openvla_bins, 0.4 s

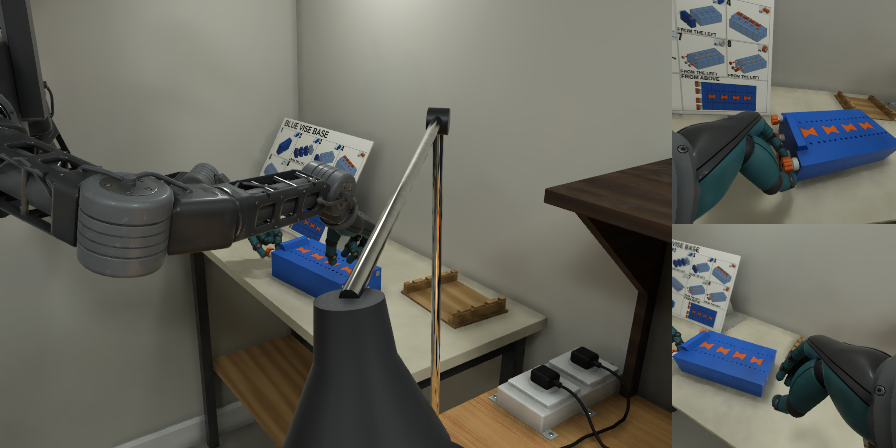R 9 62 1141, -24 77 59, 77 -22 60, 20, tips 15 29 124, 24 64 125, 6 64 125, -10 40 66. L -153 62 1408, 37 90 -24, -73 12 -67, 14, tips 15 -26 124, 16 -66 125, 6 -44 73, -10 -41 65. Base. Camera 595, 0 -94 -34

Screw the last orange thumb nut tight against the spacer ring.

128 128 128 128 128 128 55 128 128 128 128 128 128 128 128 128 128 128 128 128 127 128 120 126 135 25 128 128 128 128 130 128 128 128 128 128 128 128 128 128 128
